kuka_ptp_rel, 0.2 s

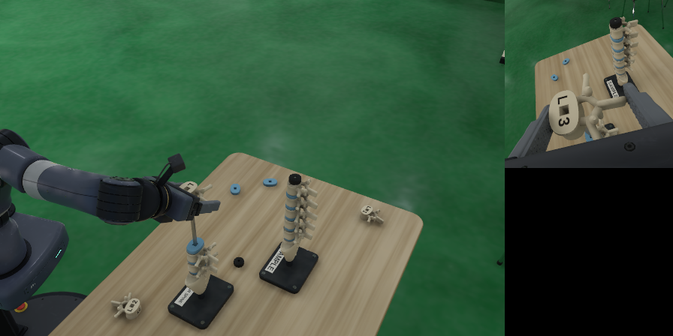R joints 16 45 32 -125 -95 -77, 669 16 398, 27 77 -57, 94 -33 0, 83. Torso joints 422. Base. Camera 993 -674 1089, -22 74 -63, 96 28 0

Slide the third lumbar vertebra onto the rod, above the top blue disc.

GRIP(76.7)
SET_base({forward -5.2, left -49.4, turn_left 2.03})
